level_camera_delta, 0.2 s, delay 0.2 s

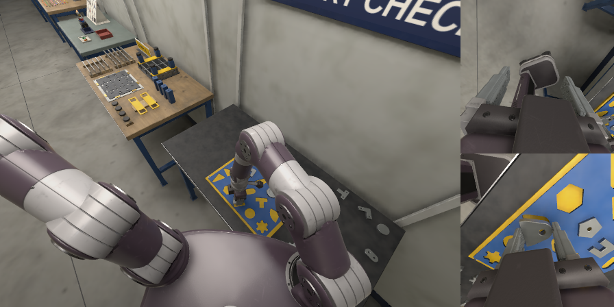R 37 816 350, 0 100 0, -18 0 98, 51. L -425 682 210, 0 100 0, 65 0 76, 94. Base. Camera 877, 0 80 60, 100 0 0

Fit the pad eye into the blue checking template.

R504512500500500500491 L500500500 B500500500
